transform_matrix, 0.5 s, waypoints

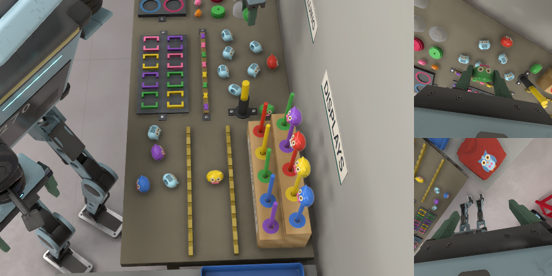R 370 -224 397, 0 0 -100, 0 -100 0, 110. L 325 608 161, 0 1 -100, 75 -66 0, 43. Camera 810 -339 1206, -29 44 -85, 83 56 0
right matrix: 1.000 0.000 0.000 0.370 0.000 -1.000 0.001 -0.224 0.000 -0.001 -1.000 0.397; gripper: 0.110
left matrix: 0.662 0.749 0.001 0.325 0.749 -0.662 0.006 0.608 0.005 -0.003 -1.000 0.161; gripper: 0.043

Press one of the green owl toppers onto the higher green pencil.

right matrix: 1.000 -0.001 0.001 0.370 -0.001 -1.000 0.002 -0.224 0.001 -0.002 -1.000 0.397
left matrix: 0.980 -0.201 0.003 0.389 -0.201 -0.980 0.003 0.509 0.002 -0.004 -1.000 0.211; gripper: 0.040
